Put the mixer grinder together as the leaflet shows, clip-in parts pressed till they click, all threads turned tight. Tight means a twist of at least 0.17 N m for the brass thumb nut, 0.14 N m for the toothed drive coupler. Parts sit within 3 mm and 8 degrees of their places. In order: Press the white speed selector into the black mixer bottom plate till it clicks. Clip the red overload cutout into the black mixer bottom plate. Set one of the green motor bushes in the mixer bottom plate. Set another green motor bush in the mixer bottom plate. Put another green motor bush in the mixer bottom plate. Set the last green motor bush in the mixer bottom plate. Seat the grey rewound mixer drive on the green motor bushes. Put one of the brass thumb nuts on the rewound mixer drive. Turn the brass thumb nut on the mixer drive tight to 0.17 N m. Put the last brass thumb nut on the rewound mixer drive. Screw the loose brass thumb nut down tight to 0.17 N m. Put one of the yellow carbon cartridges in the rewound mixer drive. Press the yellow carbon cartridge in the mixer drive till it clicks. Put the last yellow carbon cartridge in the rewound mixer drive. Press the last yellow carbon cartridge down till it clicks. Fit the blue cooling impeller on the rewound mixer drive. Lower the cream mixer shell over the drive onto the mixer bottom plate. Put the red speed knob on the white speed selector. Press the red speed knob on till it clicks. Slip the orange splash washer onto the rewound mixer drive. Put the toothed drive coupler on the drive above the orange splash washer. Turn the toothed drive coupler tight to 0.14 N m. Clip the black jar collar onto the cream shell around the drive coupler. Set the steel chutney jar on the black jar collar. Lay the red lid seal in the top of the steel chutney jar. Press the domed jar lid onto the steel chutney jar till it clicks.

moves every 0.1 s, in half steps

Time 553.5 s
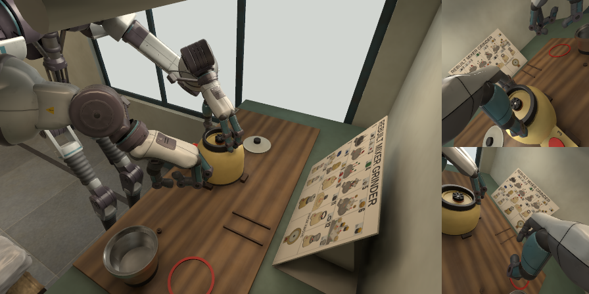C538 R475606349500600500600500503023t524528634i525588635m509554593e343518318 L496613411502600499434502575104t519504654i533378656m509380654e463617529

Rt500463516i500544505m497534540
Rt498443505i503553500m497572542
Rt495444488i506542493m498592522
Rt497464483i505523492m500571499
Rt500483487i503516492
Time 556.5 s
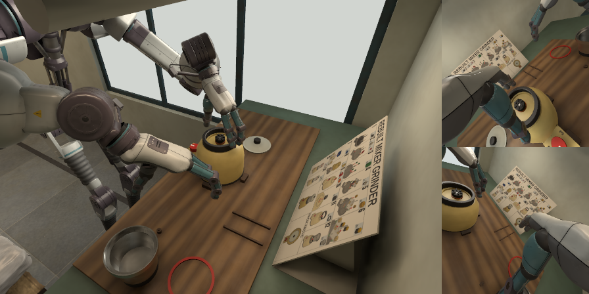C538 R470607345499600499600501500119t522468641i530648641m506649642e337519317 L497607412501600500434501575119t522514652i533372654m509370654e465615527

R409508433502514501500e405512493 L535414545500506500500
R405516428501516503500 L550416562499506502500
R411528434499516502500 L564428577501508503500
R424542444499514502500t499497499 L573442587501510503500
R446548458499510502500 L576454590502510501500
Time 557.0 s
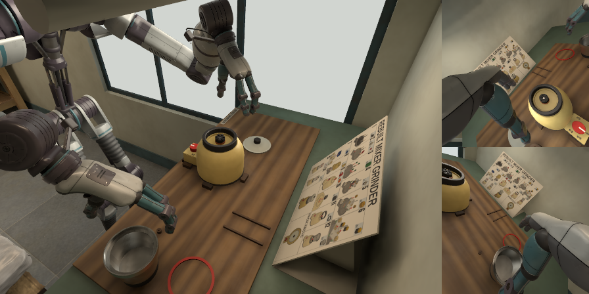C538 R448612328499600500599501487119t522469642i530649641m506649642e313525316 L510588427500600500440501580119t522514652i533372654m509370654e473604536

R466548474501506503500 L577464591500510500500
R485536489 L581476593500510500500
Re500498500 L582486596499508502500
R500504500 L575492592501506503500
L566496583502506501500
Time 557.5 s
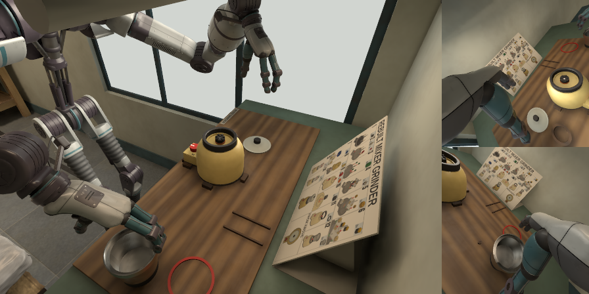C538 R443618325498600500599502485119t521467641i530649641m506649642e310527317 L529581451500600499446500584119t522514652i533372654m509370654e475597552

R498504499500500500500 L552502566
L540500547500502500500
L524498527500502500500
L512500511
hold
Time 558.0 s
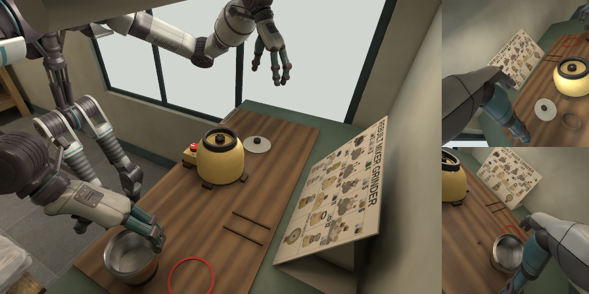C538 R443619325498600500599502485119t521467641i530649641m506649642e310527317 L538581462499600500449500586119t522514652i533372654m509370654e474594559

L500500500
hold
R502506501
R501534503
R501560503498500499500
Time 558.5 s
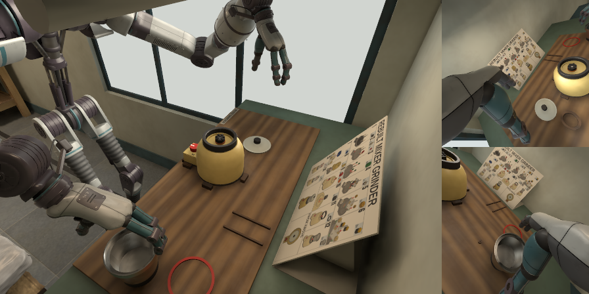C538 R443623325498600500599502485119t521467641i530649641m506649642e311528316 L538581462499600500448500586119t522514652i533372654m509370654e474594559

R500570500
R500558500e515512497
R498542499
R499526502
R500510500
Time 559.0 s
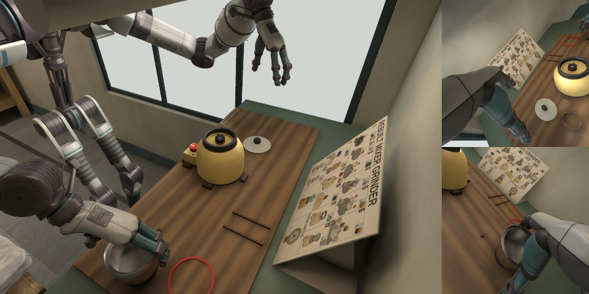C538 R443634325499600500599501485119t521467641i530649641m506649642e314532316 L538581462500600500448500586119t522514652i533372654m509370654e475595559

hold
hold
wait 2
Rt500504502i500496503m500497503
Rt500505503i500495504m500496504
Ri500495504m500495504
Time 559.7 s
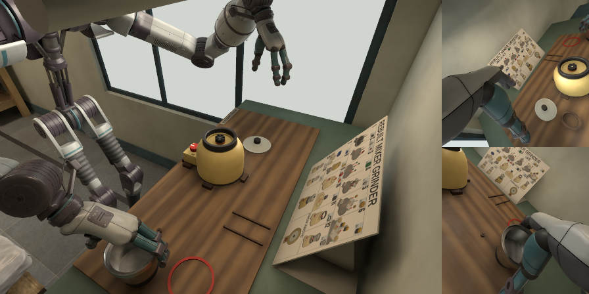C538 R443634325499600500599501485119t521470642i530646643m506647644e314532316 L538581462499600500448500586119t522514652i533372654m509370654e475595559

Rm500495504
Ri500501499m500495503
Rt500501501i500501499m500495504
Rt500502501m500495503
Rt500504502m500495503 L500500500
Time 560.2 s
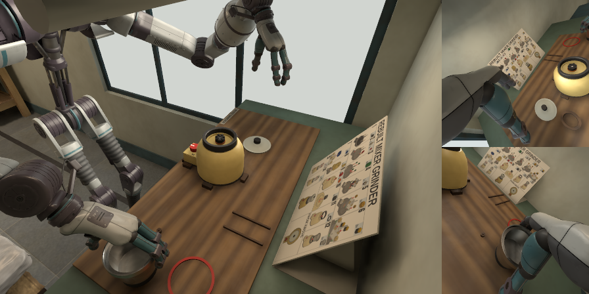C538 R443635325499600500599501485119t521473645i530645644m506639650e314532316 L538582462499600500448500586119t522514652i533372654m509370654e475595559

Rt500504502m500494503
Rm500495503
Rt501502502m500495503
Rt501502501m500495502
Rt500504502m500500499
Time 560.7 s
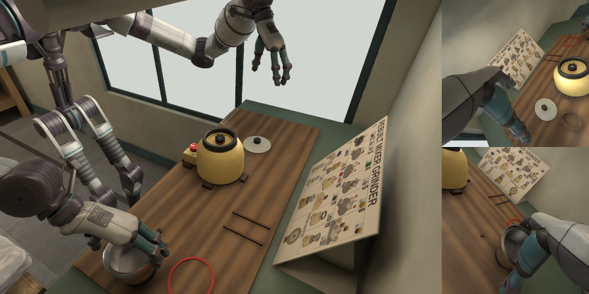C538 R443634325499600500599501485119t521477647i530645644m506633654e314532316 L538582462499600500448500586119t522514652i533372654m509370654e475595559

Rt500506503m500501499
hold
hold
Rt500503502
Rt500503502
